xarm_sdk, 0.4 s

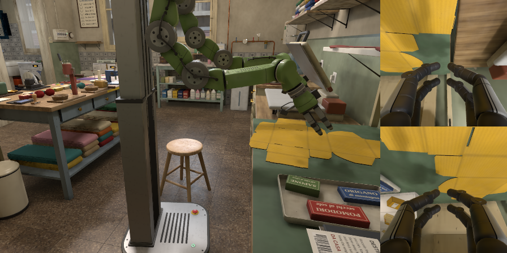R 615 -241 931, 61 -19 -77, 29 96 0, 13, tips 18 -14 146, 18 15 146, -18 14 146, -18 -14 146. L 740 161 932, 61 -18 -77, 29 96 1, 13, tips 18 15 147, 18 -14 147, -18 -14 147, -18 14 147. Base. Camera 186 -1074 1218, -5 94 -33, 100 6 0
right.set_servo_cartesian([615.4, -241.3, 931.3, -179.7, 39.5, 163.4])
right.set_gripper_position(86)
right.move_thumb(18.4, -14.2, 146.4)
right.move_index(18.4, 14.6, 146.2)
right.move_middle(-18.4, 14.4, 146.5)
right.move_ring(-18.4, -14.5, 146.4)
left.set_servo_cartesian([740.4, 161.1, 932.3, 179.4, 39.7, 162.5])
left.set_gripper_position(89)
left.move_thumb(18.5, 14.7, 146.6)
left.move_index(18.4, -14.5, 146.7)
left.move_middle(-18.4, -14.3, 146.7)
left.move_ring(-18.4, 14.2, 146.6)
base.move(0.0, 0.0, 0.0)

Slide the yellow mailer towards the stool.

right.set_servo_cartesian([615.0, -240.4, 931.6, -179.5, 39.7, 163.5])
right.set_gripper_position(88)
right.move_thumb(18.4, -14.3, 146.4)
right.move_index(18.4, 14.9, 146.3)
right.move_middle(-18.4, 15.1, 146.4)
right.move_ring(-18.4, -14.1, 146.3)
left.set_servo_cartesian([739.6, 162.2, 932.7, 179.5, 39.8, 162.6])
left.move_thumb(18.5, 15.0, 146.5)
left.move_index(18.4, -14.8, 146.8)
left.move_middle(-18.4, -14.2, 146.7)
left.move_ring(-18.4, 14.2, 146.7)
base.move(8.2, -18.3, -3.8)
